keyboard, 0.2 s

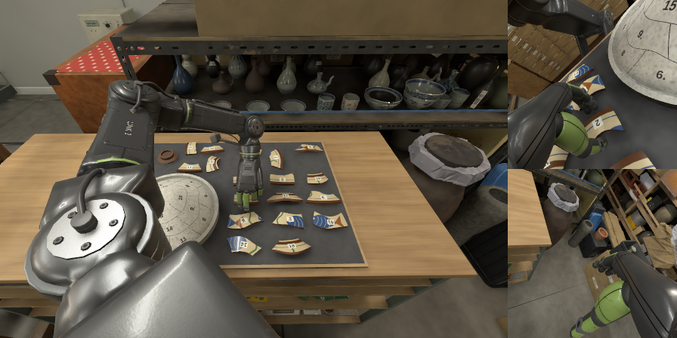R 470 229 -114, 0 100 0, 71 0 70, 96, tips 15 -12 123, 21 106 124, 4 106 125, -13 107 122, -28 104 102. L -27 560 415, 2 100 1, 6 -1 100, 47, tips 15 -16 124, 24 -77 125, 7 -78 125, -10 -40 66, -21 -39 60. Base. Head 46 46. Camera 592, 0 72 70, 100 0 0

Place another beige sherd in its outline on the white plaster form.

L> f7 x15 thumb 0 -12 0 index 0 11 0 middle 0 12 0
